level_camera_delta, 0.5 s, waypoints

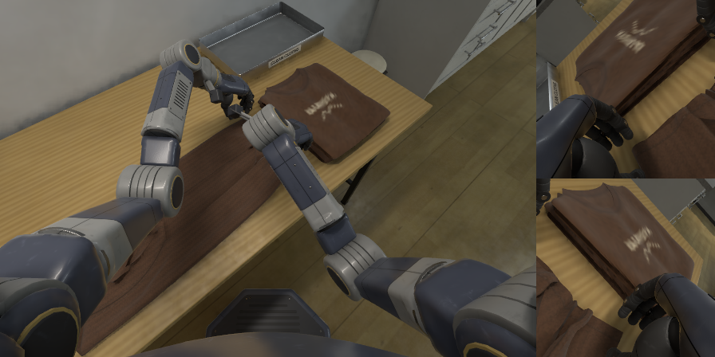R 50 582 419, 0 100 0, 57 0 82, 36, tips 15 21 124, 21 72 126, 4 72 125, -13 73 122, -28 75 110. L -87 580 556, -1 100 -1, -84 -1 -54, 35, tips 15 -22 124, 21 -72 125, 4 -72 125, -12 -73 122, -27 -75 110. Base. Head 0 60. Camera 1448, 0 87 49, 100 0 0

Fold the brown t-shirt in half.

R501512497500500500501t500500500i500500500m500500501r500500500l500500500 L502513499500500500499t500500500i500500500m500501500r500500500l500500500 B500500500 E500500
